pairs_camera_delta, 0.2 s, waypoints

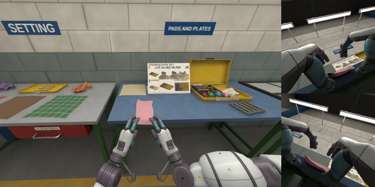R 75 195 571, -38 -28 88, -8 -94 -33, 68, tips 21 14 153, 30 102 154, 5 102 155. L -28 194 566, 36 -29 89, -7 94 34, 72, tips 22 -12 153, 30 -104 155, 6 -104 154. Base. Camera 1301, 0 -88 -48

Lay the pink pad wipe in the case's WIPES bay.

R: position x=-6 y=-4 z=+11 rotation rx=-0.2 ry=+0.0 rz=+0.0 grip=-1 thumb thumb_x=+0 thumb_y=+0 thumb_z=+0 middle middle_x=+0 middle_y=+0 middle_z=+0 | L: position x=+6 y=-4 z=+12 grip=-1 thumb thumb_x=+0 thumb_y=+0 thumb_z=+0 index index_x=+0 index_y=+0 index_z=+0 middle middle_x=+0 middle_y=+0 middle_z=+0 | base forward=+0 left=+0 turn_left=+0.0
